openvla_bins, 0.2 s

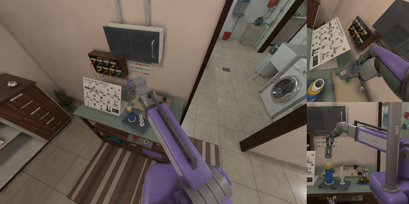R -169 -90 797, -11 49 87, -47 -79 39, 8, tips 15 36 122, 24 60 122, 6 58 123, -8 29 64, -17 31 57. Base. Head 4 49. Camera 863, 0 -66 -76

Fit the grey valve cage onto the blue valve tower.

117 141 103 107 133 116 1 128 128 128 128 128 128 128 128 128 128 128 128 128 128 128 128 128 128 128 128
